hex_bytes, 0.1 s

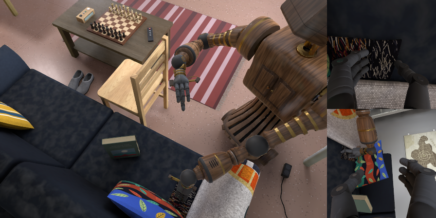R 78 929 581, 7 14 -99, -6 -99 -15, 84, tips 0 -52 145, 23 50 147, 0 50 147, -23 50 147. L 92 1290 258, -1 100 -2, 49 2 87, 61, tips 0 40 145, 23 -38 147, 0 -38 147, -23 -39 147. Camera 1688, -1 86 51, 100 2 0

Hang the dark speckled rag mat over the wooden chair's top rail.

8008008008008008005498008008008008008008008008008008008008057FC807800800800819800800800800800800800800800800800800
